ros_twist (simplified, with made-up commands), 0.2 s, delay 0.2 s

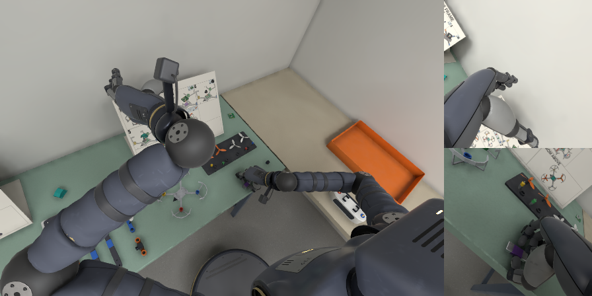R 433 -92 -2, 3 1 -100, 91 41 3, 11, tips 18 28 106, 18 66 108, 6 43 74, -10 40 66, -21 39 60. L 560 241 536, 90 -38 -20, -35 -92 18, 96, tips 15 12 123, 21 -106 124, 4 -106 125, -13 -107 122, -28 -104 102. Base. Camera 178 285 845, 45 -34 -83, -39 -91 16

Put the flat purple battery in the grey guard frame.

right_twist: {linear: {x: 0.000, y: 0.000, z: 0.000}, angular: {x: 0.00, y: 0.00, z: 0.00}}
right_gripper: {position: 0.004}
right_thumb: {thumb_x: 0.001, thumb_y: 0.013, thumb_z: 0.000}
right_index: {index_x: 0.000, index_y: -0.013, index_z: 0.000}
right_middle: {middle_x: 0.000, middle_y: 0.000, middle_z: 0.000}
right_ring: {ring_x: 0.000, ring_y: 0.000, ring_z: 0.000}
right_little: {little_x: 0.000, little_y: 0.000, little_z: 0.000}
left_twist: {linear: {x: 0.000, y: 0.000, z: 0.000}, angular: {x: 0.00, y: 0.00, z: 0.00}}
left_gripper: {position: 0.096}
left_thumb: {thumb_x: 0.000, thumb_y: 0.000, thumb_z: 0.000}
left_index: {index_x: 0.000, index_y: 0.000, index_z: 0.000}
left_middle: {middle_x: 0.000, middle_y: 0.000, middle_z: 0.000}
left_ring: {ring_x: 0.000, ring_y: 0.000, ring_z: 0.000}
left_little: {little_x: 0.000, little_y: 0.000, little_z: 0.000}
cmd_vel: {linear: {x: 0.000, y: 0.000}, angular: {z: 0.00}}
